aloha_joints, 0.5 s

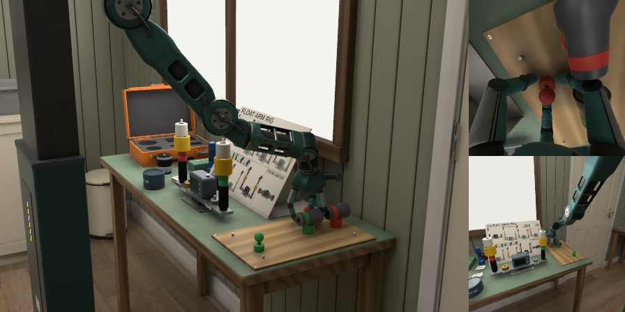R joints 11 33 43 39 -55 110, 582 -43 17, 0 0 -100, -75 -66 -1, 39, tips 0 -28 152, 24 14 153, -24 14 153. Torso joints 731. Base. Camera -346 -1297 635, 46 85 -27, 88 -48 0
[0.199, 0.568, 0.744, 0.680, -0.959, 1.921, 0.27, 0.000, -0.028, 0.152, 0.024, 0.014, 0.153, -0.024, 0.014, 0.153, 0.731, 0.000, 0.000, 0.000]

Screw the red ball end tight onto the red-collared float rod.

[0.199, 0.567, 0.744, 0.680, -0.960, 1.921, 0.15, 0.000, -0.023, 0.151, 0.018, 0.010, 0.151, -0.018, 0.010, 0.151, 0.731, 0.000, 0.000, -0.001]
